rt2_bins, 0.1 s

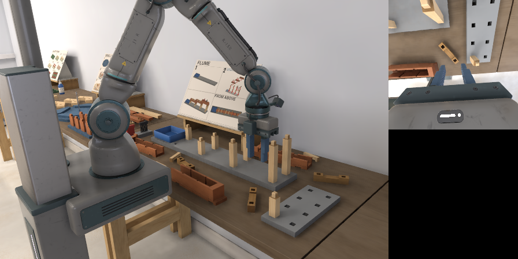R 368 -292 168, 1 0 -100, 0 -100 0, 38. Base. Camera -329 -837 548, 61 73 -32, 75 -66 -5

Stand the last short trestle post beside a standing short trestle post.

0 122 110 121 128 128 128 166 128 128 128
